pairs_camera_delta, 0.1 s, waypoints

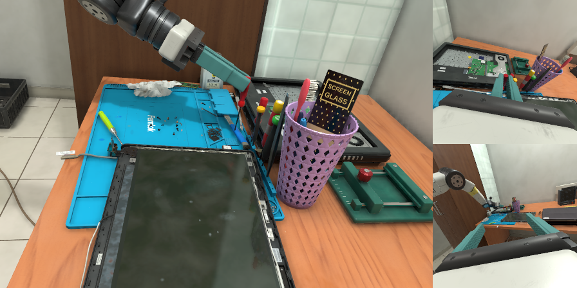R -547 -33 91, 82 -15 55, 55 50 -67, 110. L 44 -112 593, 84 51 20, -7 47 -88, 11. Camera 343, 12 -83 -54

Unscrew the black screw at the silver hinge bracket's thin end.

R: position x=+0 y=-1 z=+0 rotation rx=+0.0 ry=+0.0 rz=-0.1 | L: position x=+25 y=+6 z=+4 rotation rx=+0.1 ry=+0.3 rz=-0.7 grip=-11
